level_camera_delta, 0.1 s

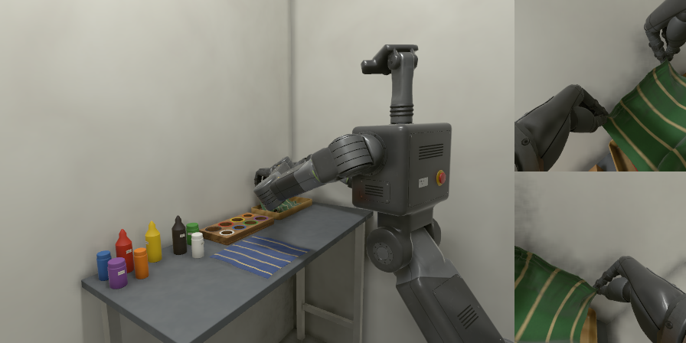R 135 310 1656, -36 87 33, -64 -49 59, 0, tips 8 48 124, 21 46 124, 10 56 129, -13 47 121, -28 49 109. L 20 310 1500, -30 87 40, 52 50 -70, 0, tips 16 -43 124, 23 -51 126, 4 -45 124, -12 -43 120, -27 -48 110. Base. Camera 448, 0 16 99, 100 3 0

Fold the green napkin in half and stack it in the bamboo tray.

R500502504500500500501t511534483i497483491m495483491r500501500l500501500 L497502501500500500500t504466482i496521491m501508496r500499500l500499500 B500500500
